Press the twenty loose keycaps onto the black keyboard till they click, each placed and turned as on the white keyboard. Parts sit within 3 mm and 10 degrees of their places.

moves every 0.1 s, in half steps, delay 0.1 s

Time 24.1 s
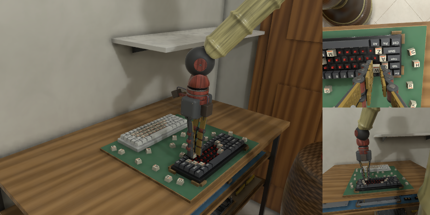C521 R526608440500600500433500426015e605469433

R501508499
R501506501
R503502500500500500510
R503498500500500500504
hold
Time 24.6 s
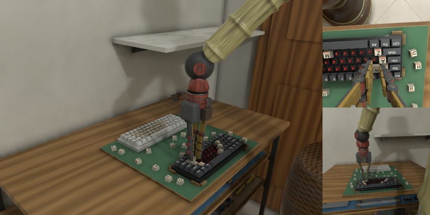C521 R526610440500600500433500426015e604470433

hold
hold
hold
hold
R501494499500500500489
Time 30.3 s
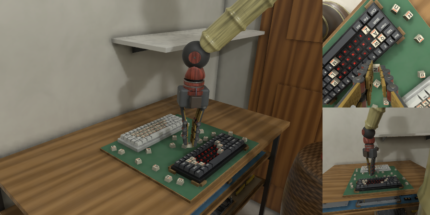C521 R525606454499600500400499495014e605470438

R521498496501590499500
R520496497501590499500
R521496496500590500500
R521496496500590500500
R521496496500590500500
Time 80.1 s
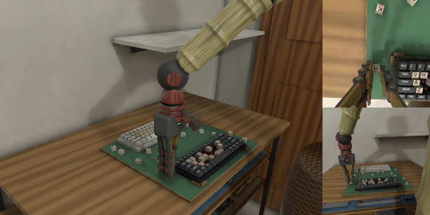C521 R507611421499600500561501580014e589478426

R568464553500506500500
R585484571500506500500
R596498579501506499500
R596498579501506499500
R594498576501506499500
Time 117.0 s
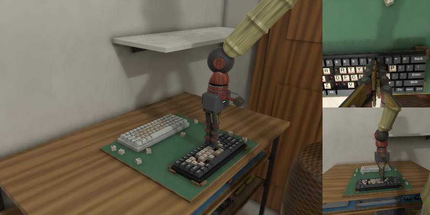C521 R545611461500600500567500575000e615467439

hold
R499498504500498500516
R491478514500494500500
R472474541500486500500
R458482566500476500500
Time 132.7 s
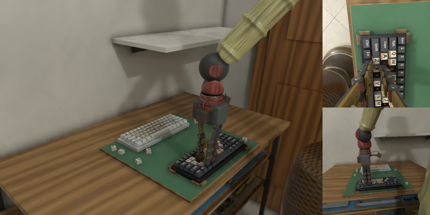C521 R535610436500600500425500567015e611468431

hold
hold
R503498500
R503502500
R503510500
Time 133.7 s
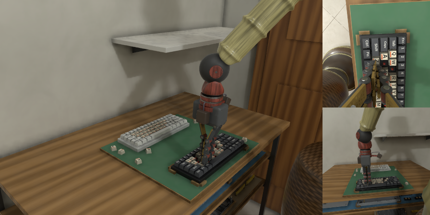C521 R535611436499600500425500567000e609468431

R497498503501496499516
R487478510501490499500
R457474525501474501500
R431478539500456503500
R413490548500444500500
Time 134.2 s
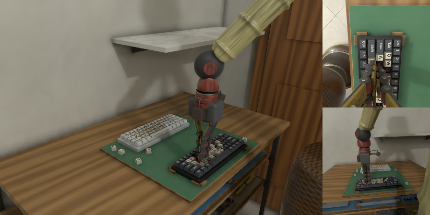C521 R531608438500600500420500560000e608469432

R402494554501438501500
R399496554501436501500
R400496552500436503500
R402502551500438503500
R409510549500442503500
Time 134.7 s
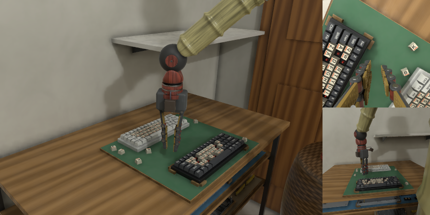C521 R506608452501600500401501511022e590477438

R433520537500456503500
R459526523500472503500
R484518510503486503500
hold
hold
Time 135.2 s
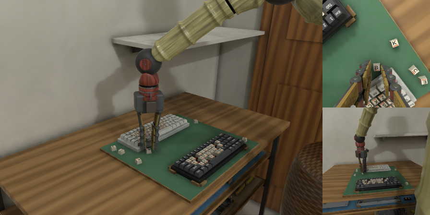C521 R490613460501600500403501477022e577487443

hold
R503504500
R504510499500498500500
R504512499
R503508497
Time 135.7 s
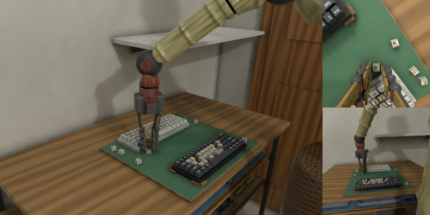C521 R491614460500600501403500476022e577487443

hold
R503500500
R503498500499500501489
hold
R503494500500500500500
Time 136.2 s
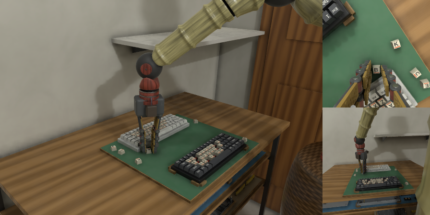C521 R491616460500600500403500476022e577488443

hold
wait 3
R503498500500500500496
hold
hold
R506480500500504500500
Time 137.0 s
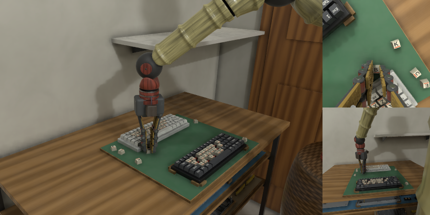C521 R491616460500600500403500476014e577488443

R511462497500514500500
R528444492500538500500
R548446487500560500500
R561462485500576500500
R565484487500584500500
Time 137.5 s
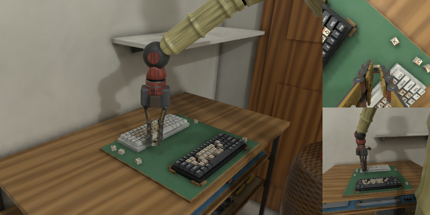C521 R497606458499600500400499506014e584481441

R564496485499588499500
R564498485500588497500
R565496484500586497500
R567496486500586500500
R567496486500588500500
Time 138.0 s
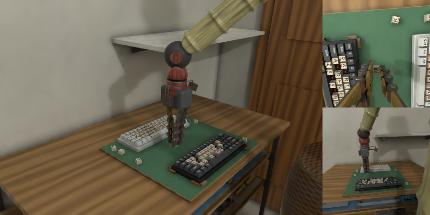C521 R513606454500600500433500574014e595474439

R568498484499588499500
R565496484499588499500
R565496484499586499500
R565496484500586497500
R565496484500588497500
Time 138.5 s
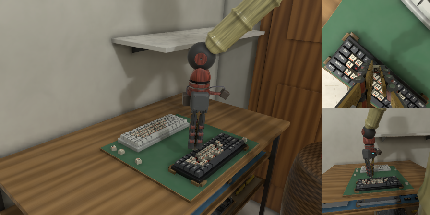C521 R530606450499600500504500600014e608469436

R564496485500586500500
R561498485500580500500
R548504489500560500500
R530510493499538499500
R511508497499518499500
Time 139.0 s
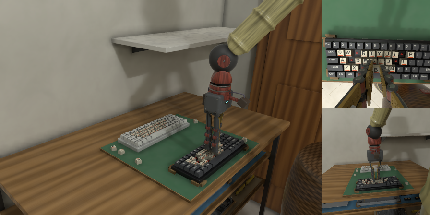C521 R544607447499600500563500577014e619465434

hold
R503496500
hold
hold
hold
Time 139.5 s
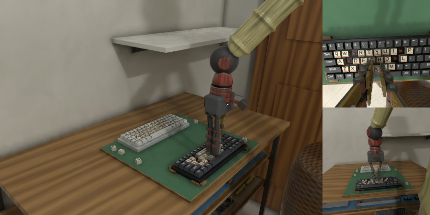C521 R545608447500600500567500574014e619465434

R500502500
R501506499500498500500
R503508500
R503506500
R503504500
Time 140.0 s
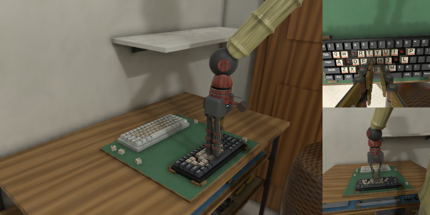C521 R544609447500600500566500575014e617466434

R503502500501500501510
R503500500501500501504
R503498500500500500500
hold
hold
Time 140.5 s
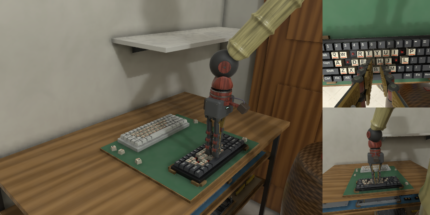C521 R544610447500600500566500575021e617466434

hold
hold
hold
R506494497500500500489
R506492497500500500482
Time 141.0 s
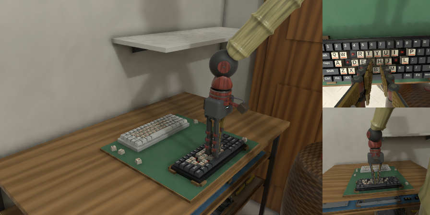C521 R544610447500600500567500575017e617466434

R504492496
hold
hold
R501498501
R503504500
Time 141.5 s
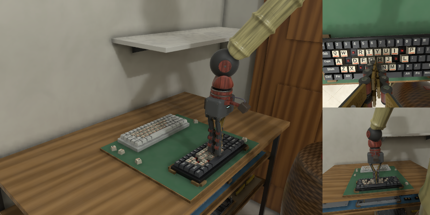C521 R545610446500600500566500575000e617466434

R503510500
R503516500
R503520500
R503522500
hold
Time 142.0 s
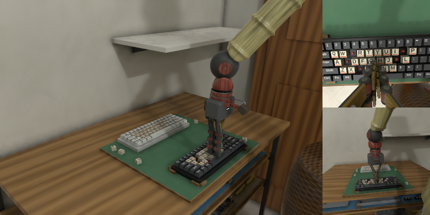C521 R545611446500600500567500575000e616466434

hold
R496498501500496500516
R482478498500486500500
R441474496501464501500
R405480494501442501500
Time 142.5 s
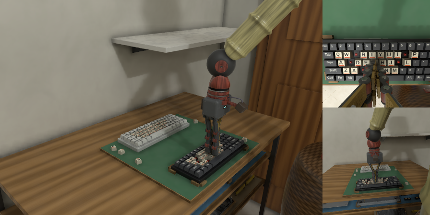C521 R541609446501600500561500579000e615467435

R376490495501426501500
R363496494500418500500
R360500494499416501500
R363506494499416501500
R364514492499418504500
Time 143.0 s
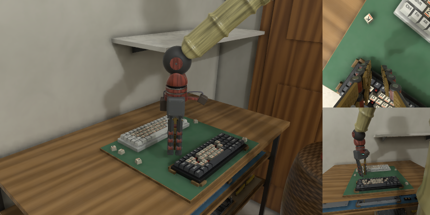C521 R508608445501600500498500600022e594475435

R373520492499422504500
R405518494500442503500
R442510498500464503500
R476500498501482504500
hold
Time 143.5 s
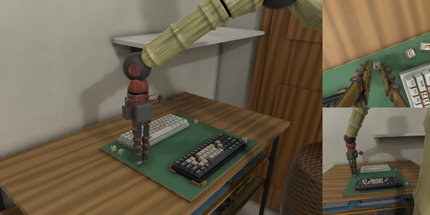C521 R483613444501600500449501586022e573489436

R503496500500500503500
hold
hold
R503502500500498500500
R503508500500496500500
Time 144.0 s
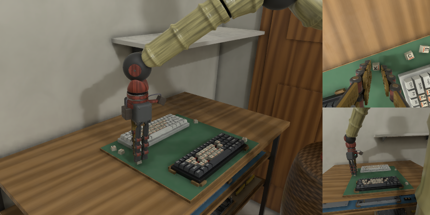C521 R483613444500600500448500585022e573489436

R503510500
R501508499
R503504500
hold
hold
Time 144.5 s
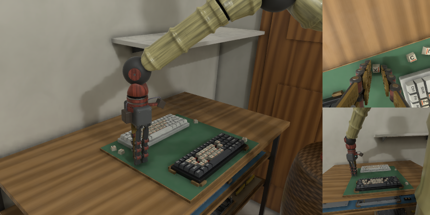C521 R483616444500600500447500585022e572491436

R503496500500500500489
hold
hold
hold
hold
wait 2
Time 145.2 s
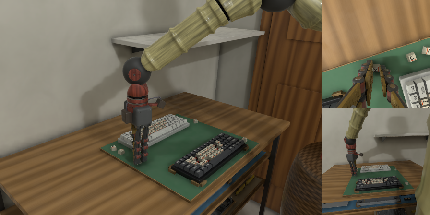C521 R483616444501600500447500585015e572491436

hold
R501496499499500501496
hold
R503496500
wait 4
R510478502501510501500
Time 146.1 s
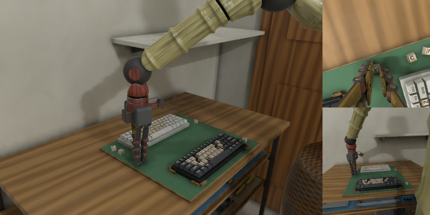C521 R483616444500600500447500585015e572491436

R521460505501524501500
R541444508500548500500
R559446512500568497500
R569464514500580497500
R570484515500584497500
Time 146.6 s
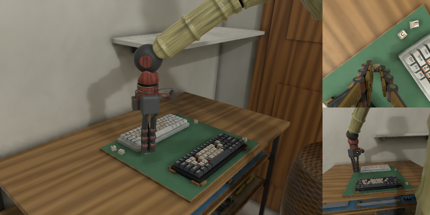C521 R492606446500600500482500598015e580483436

R569498514499584499500
R568498515500584500500
R570496515501586499500
R572496514501586499500
R572494514500584500500
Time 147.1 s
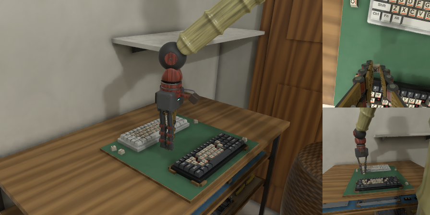C521 R509606450500600500554500584015e592475437

R570496515500584500500
R570496515499586499500
R569496514500586497500
R570496515500584497500
R570498515501584499500
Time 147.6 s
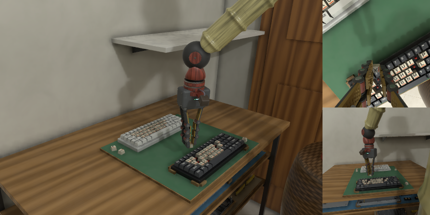C521 R527606453500600500597500524015e605470438

R570498515500586500500
R569496514500586500500
R568496515500584500500
R563498514500578497500
R549506511500558497500
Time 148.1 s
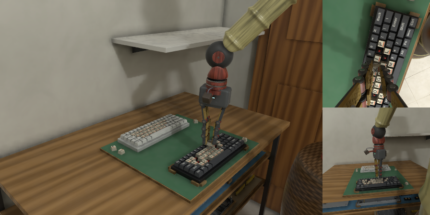C521 R544606457499600500587501452015e618466437

R531510506501536499500
R514508503501518499500
R506500500500506500500
hold
hold
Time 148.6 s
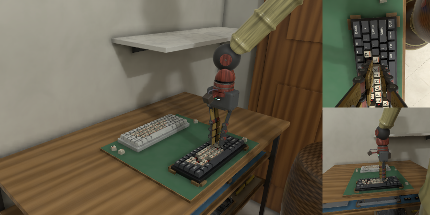C521 R549608459500600500574500432015e621465437

R503500500500498500500
R501504499
R501508499500498500500
R501508499
R503506500
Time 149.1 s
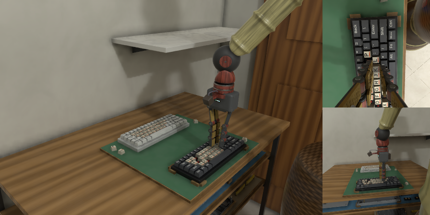C521 R549609458500600500575500433015e620465438

R503502500501500501510
R503498500500500500504
hold
hold
hold
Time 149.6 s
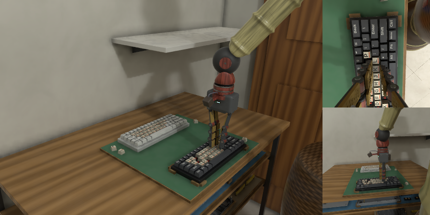C521 R549610458501600500575500433018e619466438

hold
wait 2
R503494500501500501489
R503492500501500501481
hold
hold
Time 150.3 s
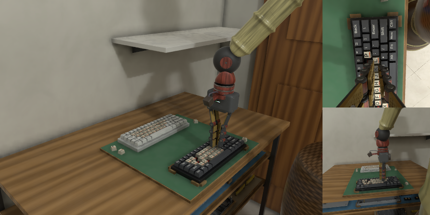C521 R549610458500600501575500433005e620466438

hold
R503498500
R503504500
R503510500
R503518500
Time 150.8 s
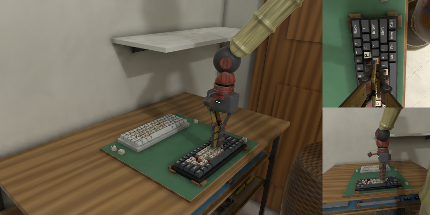C521 R549610459500600501575500433000e619466438

R503520500
R503522500
hold
hold
R510498504497498500516
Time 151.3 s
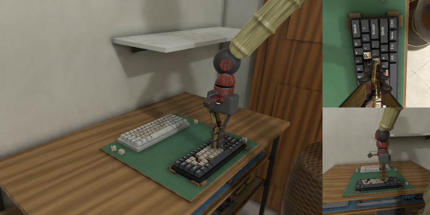C521 R549611459500600501575501433000e618466438

R521478513
R552474539500494500500
R584476564501490501500
R606488581501488501500
R607494588500486500500
